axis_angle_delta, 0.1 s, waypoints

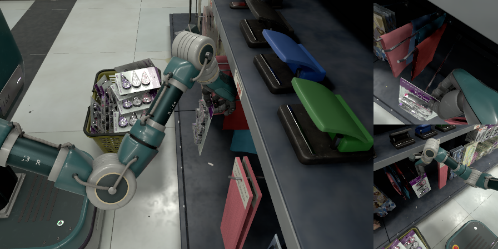R 598 53 459, -19 20 -96, 98 12 -17, 0, tips 15 37 123, 19 49 125, 4 48 124, -12 48 121, -28 75 109. Camera 481 -536 963, 6 71 -70, 100 -7 1

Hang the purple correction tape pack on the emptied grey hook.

position: 0.9 0.1 -0.3; rotation: 0.75 -0.66 0.07 0.1; thumb: 0.2 1.5 -0.5; index: 0.0 -1.0 -0.4; middle: 0.0 -0.3 -0.1; ring: 0.0 0.0 0.0; little: 0.0 0.0 0.0
